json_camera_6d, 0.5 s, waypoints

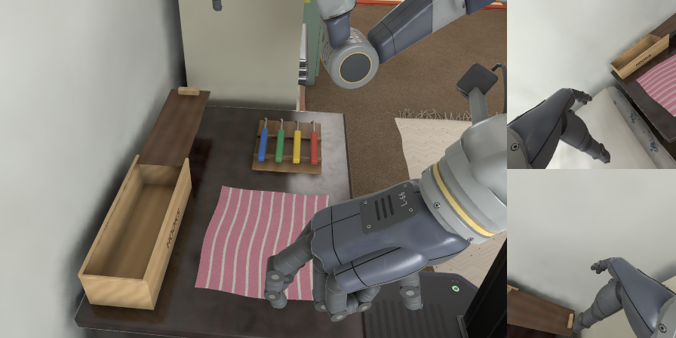R -118 -315 789, -30 64 70, -92 -40 -2, 96, tips 15 -12 123, 24 105 124, 6 106 125, -10 40 66, -21 39 60. L 83 111 401, 0 77 64, 100 6 -8, 96, tips 15 12 123, 24 -105 124, 6 -106 125, -10 -40 66, -21 -39 60. Base. Camera 626, 0 -76 -64
{"right": {"position": [-0.118, -0.315, 0.789], "rotation": [-0.268, 0.652, -0.709, -0.916, -0.401, -0.022], "gripper": 0.096, "thumb": [0.015, -0.012, 0.123], "index": [0.024, 0.105, 0.124], "middle": [0.006, 0.106, 0.125], "ring": [-0.010, 0.040, 0.066], "little": [-0.021, 0.039, 0.060]}, "left": {"position": [0.083, 0.111, 0.401], "rotation": [0.096, -0.633, 0.768, 0.995, 0.058, -0.076], "gripper": 0.096, "thumb": [0.015, 0.012, 0.123], "index": [0.024, -0.105, 0.124], "middle": [0.006, -0.106, 0.125], "ring": [-0.010, -0.040, 0.066], "little": [-0.021, -0.039, 0.060]}, "base": [0.000, 0.000, 0.000]}

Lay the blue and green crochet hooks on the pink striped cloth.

{"right": {"position": [-0.102, -0.307, 0.827], "rotation": [-0.249, 0.699, -0.670, -0.900, -0.423, -0.107], "gripper": 0.096, "thumb": [0.015, -0.012, 0.123], "index": [0.024, 0.105, 0.124], "middle": [0.006, 0.106, 0.125], "ring": [-0.010, 0.040, 0.066], "little": [-0.021, 0.039, 0.059]}, "left": {"position": [0.083, 0.111, 0.401], "rotation": [0.096, -0.632, 0.769, 0.995, 0.058, -0.076], "gripper": 0.096, "thumb": [0.015, 0.012, 0.123], "index": [0.024, -0.105, 0.124], "middle": [0.006, -0.106, 0.125], "ring": [-0.010, -0.040, 0.066], "little": [-0.021, -0.039, 0.059]}, "base": [0.000, 0.000, 0.000]}
